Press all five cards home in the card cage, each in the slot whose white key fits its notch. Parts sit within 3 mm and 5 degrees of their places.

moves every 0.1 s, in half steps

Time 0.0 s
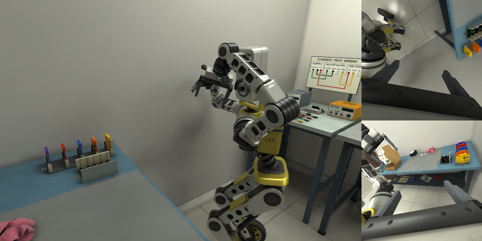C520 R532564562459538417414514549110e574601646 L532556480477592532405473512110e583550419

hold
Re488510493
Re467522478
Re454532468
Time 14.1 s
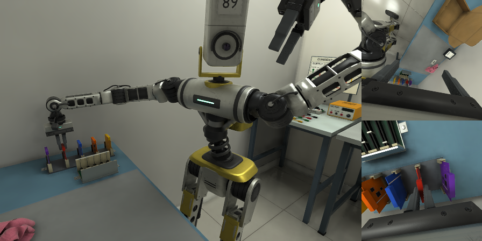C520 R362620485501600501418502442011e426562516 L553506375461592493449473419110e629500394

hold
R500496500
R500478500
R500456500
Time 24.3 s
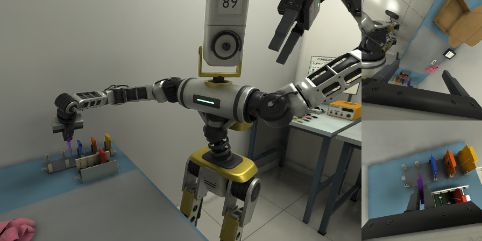C520 R381600469468584543582501558011e424560512 L553506375461592493449473419110e629500394

R593508477e497468505
R581512481e497476501
R561516488502502497500e497486498
R537516492
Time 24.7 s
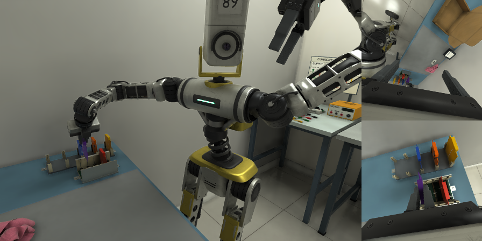C520 R398602465469584544582501558011e424556513 L553506375461592493449472419110e629500394

R516508496
hold
hold
hold
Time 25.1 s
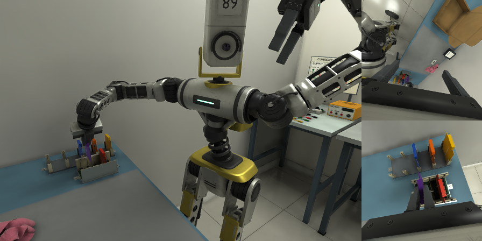C520 R400603465470584544582500557011e424556512 L553506375461592493449473419110e628500394

R499516497500498500500
R501530498
R500534500
R500532500
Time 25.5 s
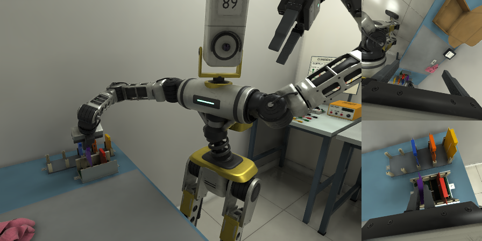C520 R400609465469584544582500558011e424557512 L553506375461592493449473419110e628500394

R500540500
R500548500
R500544500
R499536502
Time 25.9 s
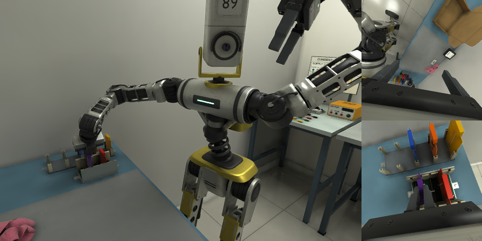C520 R400617465469584544582500558011e424560512 L553506375461592493449473419110e628500394

R498532503
R497530505
R496538507
R496540507498498499500
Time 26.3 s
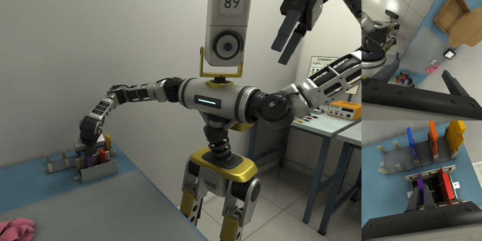C520 R400619465469584544582500558011e424561511 L554506375461592493449472419110e629500394

R498520503
R500500500
R501496498
hold
